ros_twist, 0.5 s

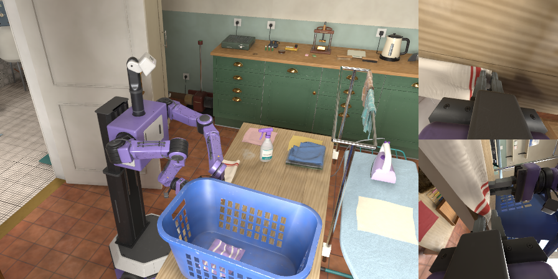R 408 -109 814, 96 -26 -14, 13 -4 99, 17. L 523 -100 815, 0 3 -100, 2 -100 -3, 14. Base. Camera 967 -1387 2032, -30 79 -53, 94 35 -1

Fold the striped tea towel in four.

right_twist: {linear: {x: 0.000, y: 0.000, z: -0.011}, angular: {x: 0.00, y: 0.01, z: 0.00}}
right_gripper: {position: 0.005}
left_twist: {linear: {x: -0.001, y: 0.010, z: -0.001}, angular: {x: 0.00, y: 0.00, z: 0.00}}
left_gripper: {position: 0.008}
cmd_vel: {linear: {x: 0.000, y: 0.000}, angular: {z: 0.000}}
